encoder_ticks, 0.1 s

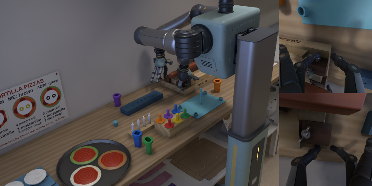R joints 90 11 -124 60 -63 19 41, 621 -150 68, -7 -2 -100, -19 98 -1, 25, tips 0 -23 145, 23 103 129, 0 21 146, -23 103 129. L joints 86 -4 -117 96 -50 -20 95, 421 -148 60, 18 -26 -95, 5 96 -26, 27, tips 0 23 145, 23 -101 131, 0 -22 146, -23 -102 129. Torso joints 868. Base. Camera -702 1170 949, 68 -56 -47, -67 -74 -8
3073,2176,633,2729,1331,2263,2518,25,0,-23,145,23,103,129,0,21,146,-23,103,129,3026,1998,716,3142,1481,1825,3132,27,0,23,145,23,-101,131,0,-22,146,-23,-102,129,868,0,0,2048

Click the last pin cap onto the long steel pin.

3066,2172,634,2722,1318,2274,2529,9,0,-15,143,23,103,128,0,21,146,-23,103,129,3024,1997,719,3134,1474,1805,3153,34,0,24,145,23,-103,129,0,-28,148,-23,-103,129,869,0,0,2048
